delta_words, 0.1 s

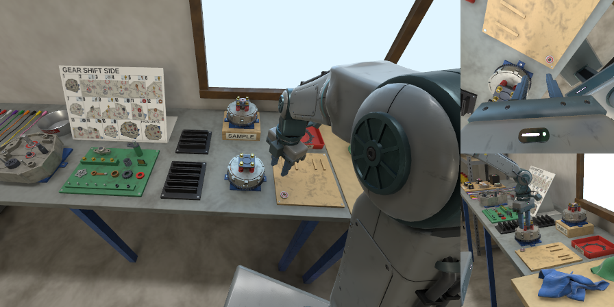R 152 488 409, -1 100 0, 51 1 -86, 37. Base. Head 21 46. Camera 617, 0 72 69, 100 0 0

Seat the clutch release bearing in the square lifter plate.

R right 23 down 17 near 22 ccw 25 tipright 1 B500500500 E499500
